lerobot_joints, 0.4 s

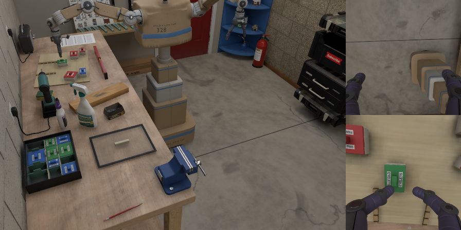R joints 30 119 -96 51 -46 57 52, -59 -790 989, 1 -1 -100, 99 -11 1, 30, tips 0 -24 146, 0 23 146. L joints 142 20 -145 67 -83 55 -154, 439 356 1148, 0 0 -100, 0 -100 0, 126, tips 0 75 146, 0 -74 147. Torso joints 501. Base. Camera 1977 -832 1965, -70 33 -63, 41 91 2
{"right_j1.pos": 29.9, "right_j2.pos": 118.9, "right_j3.pos": -95.8, "right_j4.pos": 51.4, "right_j5.pos": -45.5, "right_j6.pos": 57.0, "right_j7.pos": 52.3, "right_grip.pos": 24, "right_thumb_x.pos": 0.0, "right_thumb_y.pos": -23.8, "right_thumb_z.pos": 146.2, "right_index_x.pos": 0.0, "right_index_y.pos": 23.2, "right_index_z.pos": 146.1, "left_j1.pos": 141.5, "left_j2.pos": 19.8, "left_j3.pos": -145.5, "left_j4.pos": 67.1, "left_j5.pos": -83.5, "left_j6.pos": 54.7, "left_j7.pos": -153.6, "left_grip.pos": 100, "left_thumb_x.pos": 0.0, "left_thumb_y.pos": 74.5, "left_thumb_z.pos": 146.0, "left_index_x.pos": 0.0, "left_index_y.pos": -74.1, "left_index_z.pos": 146.5, "t1.pos": 500.6, "forward.pos": 0.0, "left.pos": 0.0, "turn_left.pos": 0.0}

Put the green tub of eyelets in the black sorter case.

{"right_j1.pos": 36.2, "right_j2.pos": 115.7, "right_j3.pos": -103.9, "right_j4.pos": 47.9, "right_j5.pos": -43.3, "right_j6.pos": 56.9, "right_j7.pos": 51.7, "right_grip.pos": 24, "right_thumb_x.pos": 0.0, "right_thumb_y.pos": -23.8, "right_thumb_z.pos": 146.3, "right_index_x.pos": 0.0, "right_index_y.pos": 23.6, "right_index_z.pos": 146.1, "left_j1.pos": 141.5, "left_j2.pos": 19.8, "left_j3.pos": -145.5, "left_j4.pos": 67.0, "left_j5.pos": -83.4, "left_j6.pos": 54.6, "left_j7.pos": -153.5, "left_grip.pos": 100, "left_thumb_x.pos": 0.0, "left_thumb_y.pos": 74.5, "left_thumb_z.pos": 146.0, "left_index_x.pos": 0.0, "left_index_y.pos": -74.1, "left_index_z.pos": 146.5, "t1.pos": 500.7, "forward.pos": -0.1, "left.pos": 0.0, "turn_left.pos": 0.0}
